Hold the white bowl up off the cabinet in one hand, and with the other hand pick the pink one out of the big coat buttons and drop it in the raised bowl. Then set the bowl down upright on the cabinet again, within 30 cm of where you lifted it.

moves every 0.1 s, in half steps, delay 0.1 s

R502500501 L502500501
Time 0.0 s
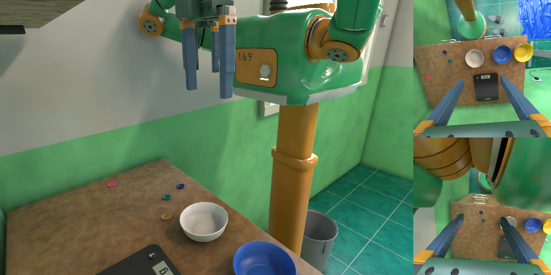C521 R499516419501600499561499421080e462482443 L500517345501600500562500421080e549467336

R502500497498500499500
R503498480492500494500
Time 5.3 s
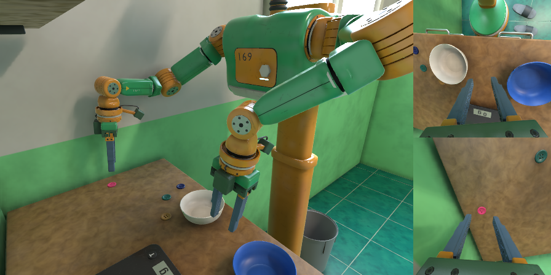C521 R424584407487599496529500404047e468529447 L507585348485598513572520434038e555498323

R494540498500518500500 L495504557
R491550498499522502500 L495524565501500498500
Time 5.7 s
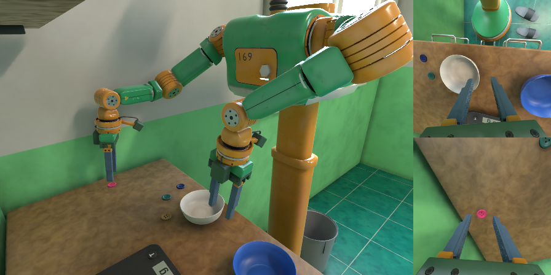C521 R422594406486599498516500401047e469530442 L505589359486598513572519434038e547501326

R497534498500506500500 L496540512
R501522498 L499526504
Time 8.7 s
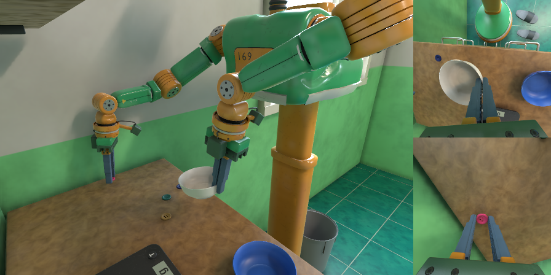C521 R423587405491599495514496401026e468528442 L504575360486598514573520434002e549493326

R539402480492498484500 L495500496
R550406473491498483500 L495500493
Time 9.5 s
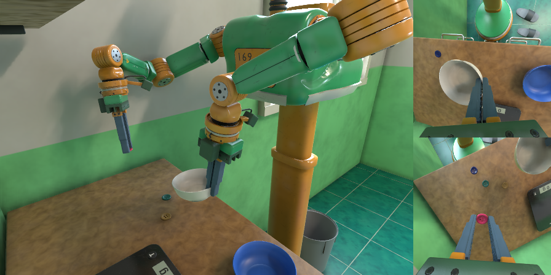C521 R449562389509599486513485402026e463519443 L500575358486598514572520434002e548493326

R596498443496500489500e504500472 L495500496
R596498443495500491500 L495500496
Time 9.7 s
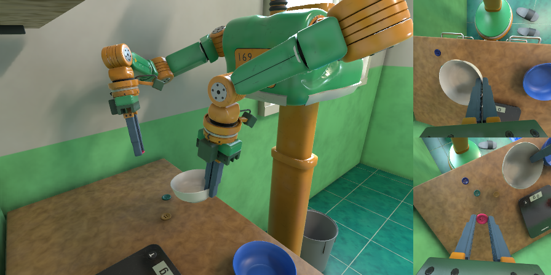C521 R459562383513598485512483402026e463519440 L500575357486598514573520434002e548494326

R596500443495500491500 L495500496
R596506443495498491500 L497498498
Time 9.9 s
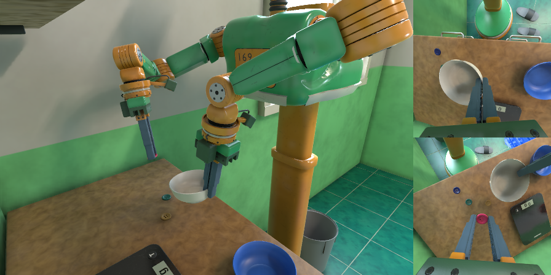C521 R468563377515598484512482402026e465520436 L499575356486598514572520434002e547494326

R595514445495498491500 L497498498
R583530451495500491500
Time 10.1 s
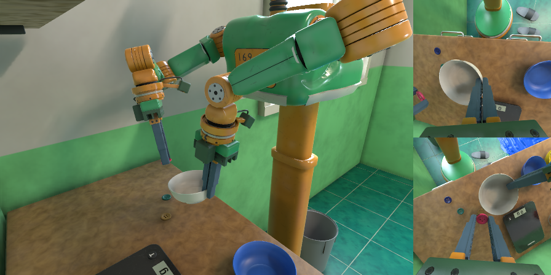C521 R480565370518597482512480403026e467522431 L498575356486598514572520434002e547494326

R567546461495500493500
R545552475497500495500
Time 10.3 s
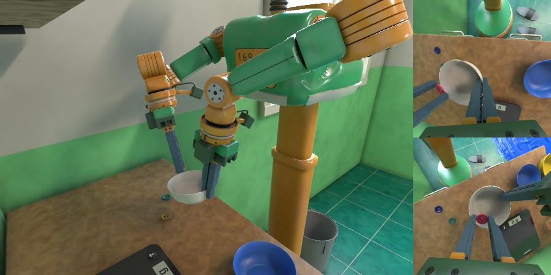C521 R486570366520596481512479403026e470525428 L499575356486598514572520434002e547494326

R527544485
R512528494497500498500
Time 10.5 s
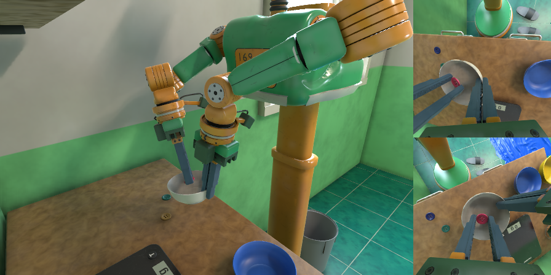C521 R488574365521596481511478403026e472527427 L498575356485598514572520434002e547494326

hold
hold
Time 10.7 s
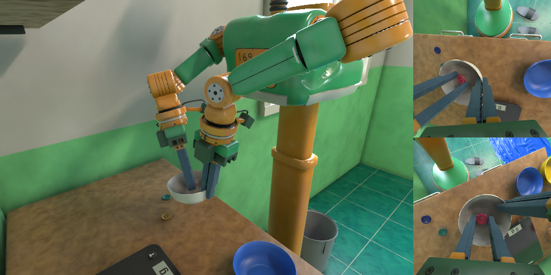C521 R488575365522596480511477403026e472528427 L498575356485598514572520434002e547494326

hold
L502500501
hold
R500500503
L502502504
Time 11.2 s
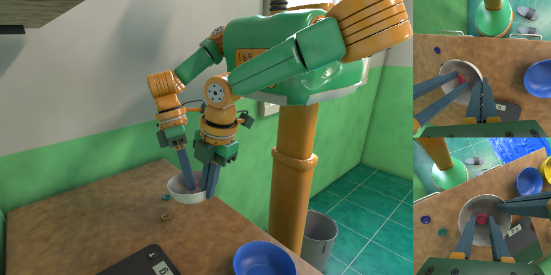C521 R488575365522596480512477403026e472528427 L498575356485598514572520434002e547494326

hold
hold
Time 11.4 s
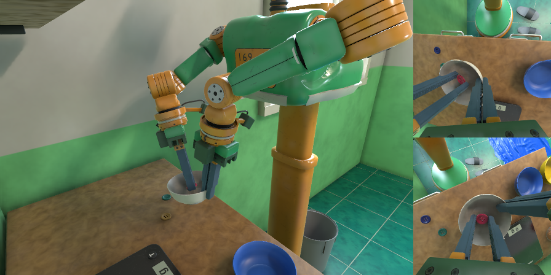C521 R488575365522596480511477403026e472528427 L499576356486598514572520434002e547494326

L502498501
R502500501500500500513
hold
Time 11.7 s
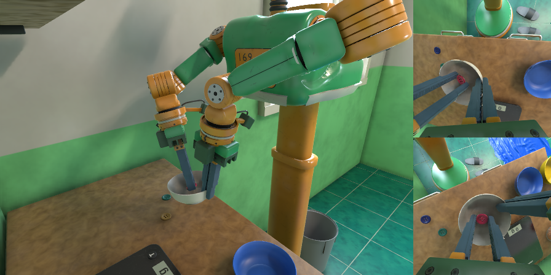C521 R488575365522596480511477403035e472528427 L499575356485598514572520434002e547494326

hold
hold
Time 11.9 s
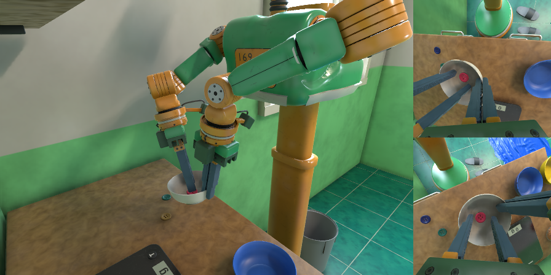C521 R488575365522596480512477403039e472528427 L499575356485598514572520434002e547494326

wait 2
R498484506
R491468511 L502500504
